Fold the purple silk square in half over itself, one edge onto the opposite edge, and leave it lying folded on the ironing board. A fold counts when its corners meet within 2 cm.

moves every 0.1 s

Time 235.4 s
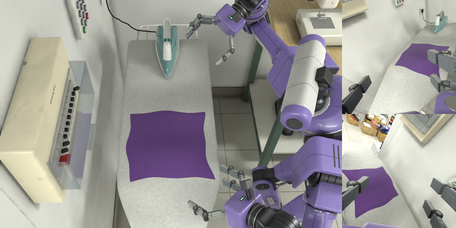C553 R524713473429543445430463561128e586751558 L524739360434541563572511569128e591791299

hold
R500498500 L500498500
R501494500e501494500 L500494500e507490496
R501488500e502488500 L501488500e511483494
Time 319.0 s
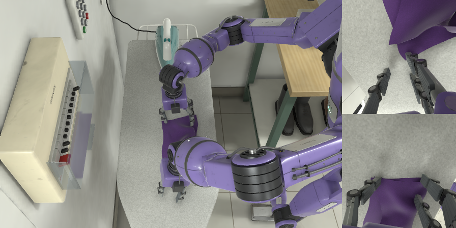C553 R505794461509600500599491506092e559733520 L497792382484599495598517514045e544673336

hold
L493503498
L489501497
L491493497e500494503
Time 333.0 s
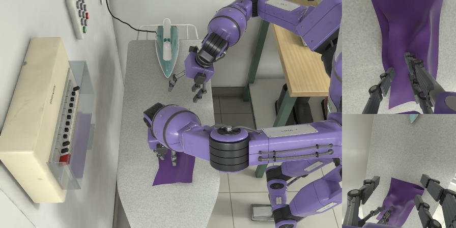C553 R510765473460591498591540505092e579720545 L495793418511599500599489501038e534689362

L513503500500500504500
L512504500
hold
hold
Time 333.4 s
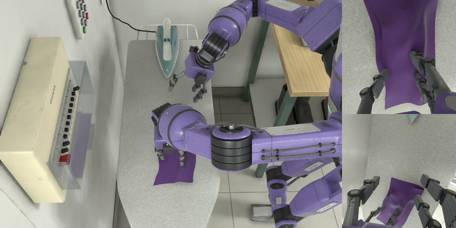C553 R511765473460591498591540505092e579720545 L498794418507600500600493501065e535686361

hold
hold
hold
L507504499500500500525
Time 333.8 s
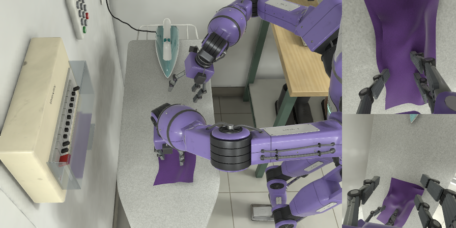C553 R511765473460591498591540505092e579720545 L498794418507600500600493501065e535686361

L512506499500500501500
L512507499
hold
hold
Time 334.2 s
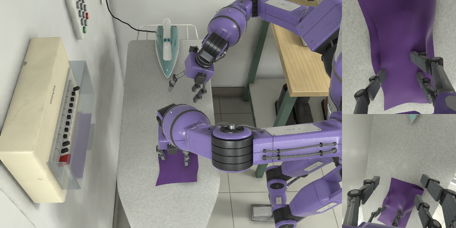C553 R511765473460591498591540505092e579720545 L502794418505600500600495501084e535684360

L501503500500500499500
hold
hold
L506505500500500501519
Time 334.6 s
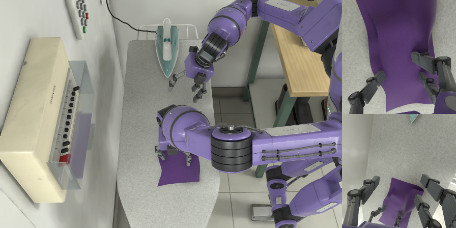C553 R510765473460591498591540505092e579720545 L502795418505600500600495501088e535685360

L509508500
L509507500
hold
hold
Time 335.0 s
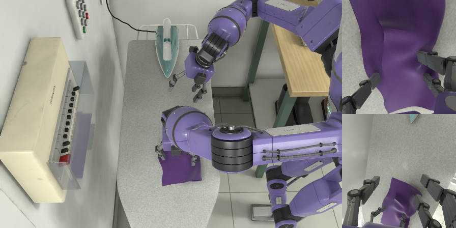C553 R511765473460592498591540505092e579720545 L504797418504600500600496501110e535684359

hold
hold
hold
hold
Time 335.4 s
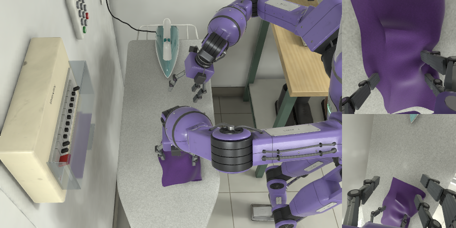C553 R510765473460591498591540505092e579720545 L504797418505600500600495501111e535684359

L504506500500500502515
L507509500
L507509500
L505509500499500500500
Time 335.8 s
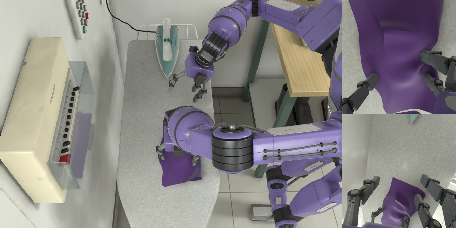C553 R511765473460591498591540506092e579720545 L505797418502600501600498501114e535684359

hold
hold
hold
hold
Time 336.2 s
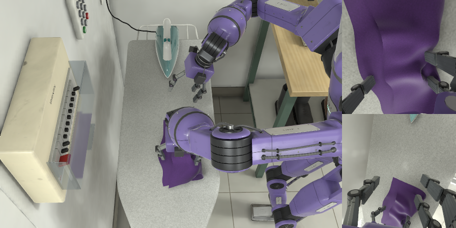C553 R510765473460591498591540505092e579720545 L506799418502600500600498501127e535685360

hold
hold
L500495499
L501486499
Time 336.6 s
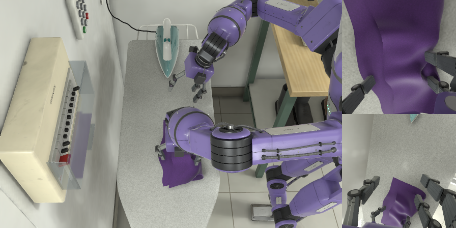C553 R510765473460591498591540505092e579720545 L506798418503600500600497501126e535684359

L500474500
L500468501
L500478501
hold
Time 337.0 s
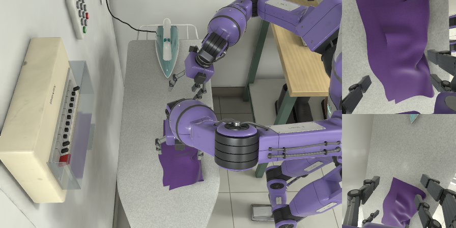C553 R510765473459591498591541505092e579720545 L507787418502600500600498501128e536677357

hold
hold
R497504493499500499460 L496483491501500504460e505482490
R495510485499501497460 L492470483502500508460e511470479
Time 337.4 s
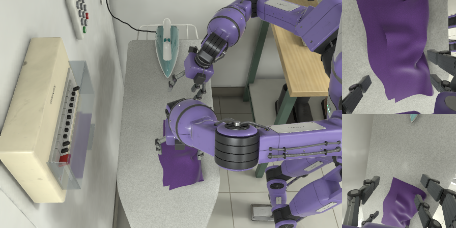C553 R510766472460592497592540505092e578721544 L506785417500600500600500501128e537674355

R493513478499501496460 L492477481502500508460
R492516474498501495500 L494495482501500506500
R491518473498501495460e479514477 L493505481501500506460
R490517473498502495460 L491504479502500507460
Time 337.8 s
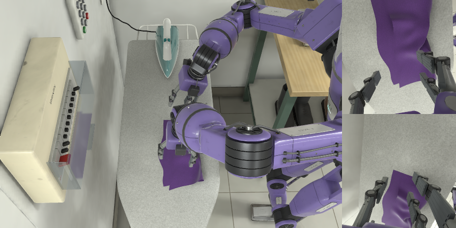C553 R506773461467594495594533503052e570727535 L503780409489599503599511501082e541668347

R491516473498502495462 L492502477502500507460
R492516474498501495500 L494502477502499507460
R493514478498501496500 L495503481502499506467
R494511483499501497500 L495503485501500505500
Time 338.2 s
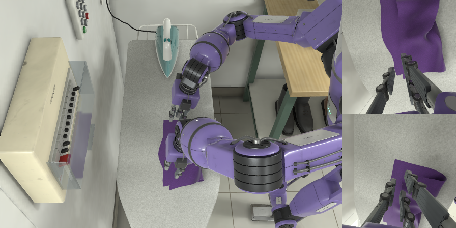C553 R503779450474596493597526499014e563733525 L499781399478597506598522503015e544667338

R497506490 L497501492
L499500497500500501500
R501500500499500500500
R500500501
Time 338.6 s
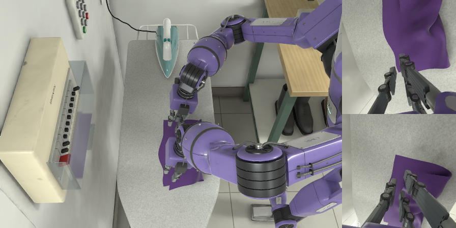C553 R502781447476597493597524499014e561734522 L499781397476597506597524502014e545667336

hold
hold
R498514500 L499514499e496506505
R496527501 L499527498e493515506
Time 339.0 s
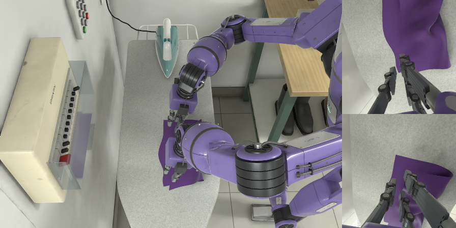C553 R501783447476597493597524499014e562735522 L498783397476597506597524503014e545668337

R497527501 L499527498e494516504
R498517500 L498516499
R500510500 L499509500
R502508500 L502508500
